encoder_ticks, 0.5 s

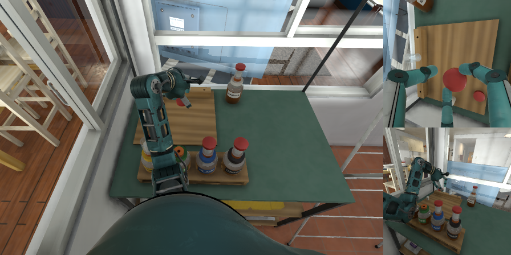R joints -8 32 109 -43 -86 -152, 605 -49 216, 34 -28 -90, -68 58 -44, 45, tips 0 -27 151, 28 16 152, -28 16 152. Torso joints 625. Base. Head -8 55. Camera 101 -10 729, 57 -8 -82, -14 -99 0
1955,2413,3291,1558,1068,319,45,0,-27,151,28,16,152,-28,16,152,625,0,0,2048,1957,2674

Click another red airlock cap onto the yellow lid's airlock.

1801,2388,3508,1432,885,221,30,0,-27,151,20,12,150,-21,13,150,625,0,0,2048,1959,2675
